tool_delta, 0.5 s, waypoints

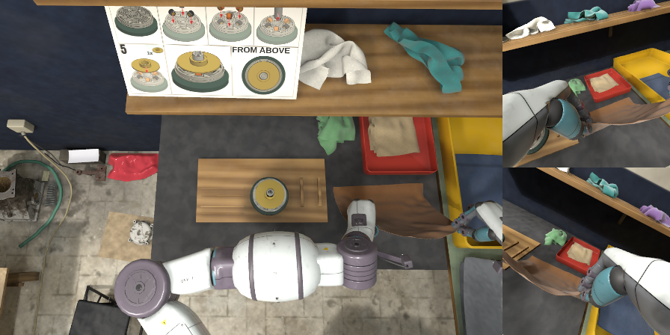R 576 979 95, -14 99 -4, -1 4 100, 0, tips 21 51 153, 34 63 155, 6 64 154. L 317 977 98, 35 93 -8, 1 -8 -100, 0, tips 20 -50 154, 30 -64 155, 6 -61 155. Base. Camera 1209, 0 97 26, 100 0 0

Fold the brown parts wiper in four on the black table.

R512471417522500503500t503522491i496484493m500494497 L528534423472500490500t504477492i499517493m500506497 B500500500
